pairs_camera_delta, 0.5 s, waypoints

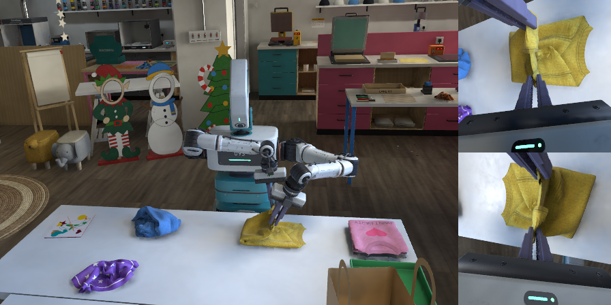R 193 227 1808, 16 93 33, -97 9 21, 8. L 178 273 1688, -32 77 56, 94 34 6, 10. Base. Camera 1725, -4 -93 -35

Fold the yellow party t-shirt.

R: position x=+32 y=+43 z=+11 rotation rx=-0.6 ry=+1.4 rz=-3.7 grip=-1 | L: position x=+37 y=+43 z=+11 rotation rx=+0.7 ry=-3.7 rz=+5.4 grip=-5 | base forward=+0 left=+0 turn_left=+0.0
